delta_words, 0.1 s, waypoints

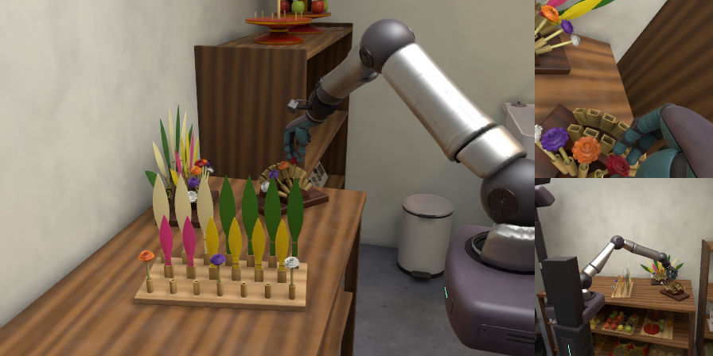R 78 463 1383, -2 100 -2, -57 0 82, 18, tips 12 35 125, 23 69 126, 3 67 125, -10 40 66, -21 39 60. Base. Camera 619, 0 35 94, 100 1 0

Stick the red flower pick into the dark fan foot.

R left 13 up 29 near 18 tipaway 0 open 7t500497500i500506500m499505500l500500500 B500500500
